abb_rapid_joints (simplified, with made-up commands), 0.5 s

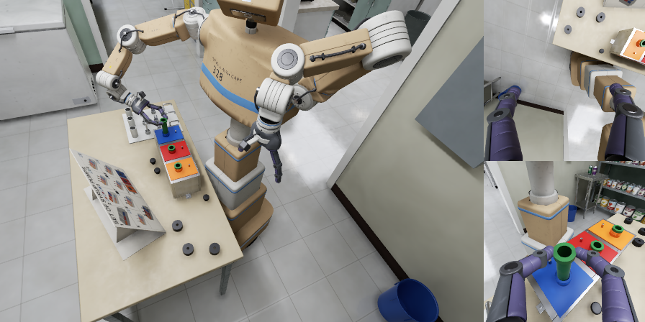R joints 67 47 -110 63 -69 66 70, 255 -271 233, -43 81 -41, 88 47 -1, 25, tips 0 -21 145, 0 21 146. L joints -8 146 26 126 -54 47 -110, 287 331 517, 0 0 -100, 0 -100 0, 126, tips 0 75 146, 0 -74 147. Torso joints 664. Base. Camera 688 586 1093, -49 -39 -78, -71 70 10
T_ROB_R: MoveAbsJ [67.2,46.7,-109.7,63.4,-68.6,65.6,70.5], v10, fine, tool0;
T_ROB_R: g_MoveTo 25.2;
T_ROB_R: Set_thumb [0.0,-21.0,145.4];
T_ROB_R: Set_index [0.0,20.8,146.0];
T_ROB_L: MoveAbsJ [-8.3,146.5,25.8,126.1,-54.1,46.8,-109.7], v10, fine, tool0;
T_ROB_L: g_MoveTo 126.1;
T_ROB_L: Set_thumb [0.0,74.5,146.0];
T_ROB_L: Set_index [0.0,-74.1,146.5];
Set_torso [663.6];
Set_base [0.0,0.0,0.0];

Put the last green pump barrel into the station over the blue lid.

T_ROB_R: MoveAbsJ [66.8,45.5,-111.2,61.3,-67.8,66.8,69.7], v20, fine, tool0;
T_ROB_R: g_MoveTo 10.3;
T_ROB_R: Set_thumb [0.0,-2.6,138.5];
T_ROB_R: Set_index [0.0,-7.0,134.1];
Set_base [0.0,-0.2,0.0];
